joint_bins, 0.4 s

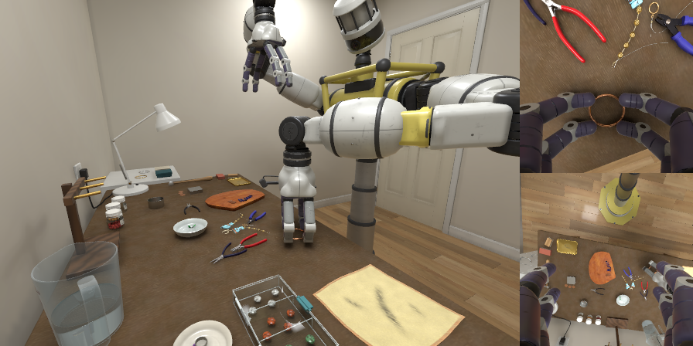R joints 118 12 -77 84 117 -110 -29, 571 0 509, 0 0 -100, -33 94 0, 202, tips 29 -117 235, 29 116 235, -29 116 235, -29 -116 235. L joints 76 58 -84 113 -99 88 -55, 617 403 -3, 0 0 -100, -35 -94 0, 42, tips 30 34 210, 29 -33 210, -29 -31 210, -29 33 210. Torso joints 611. Camera 935 1043 381, -29 -93 -24, -95 31 -2

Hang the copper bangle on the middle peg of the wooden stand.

128 128 128 128 128 128 128 255 128 128 128 128 128 128 128 128 128 128 128 128 132 128 131 130 131 134 128 34 128 128 128 128 129 128 128 128 128 128 128 128 128
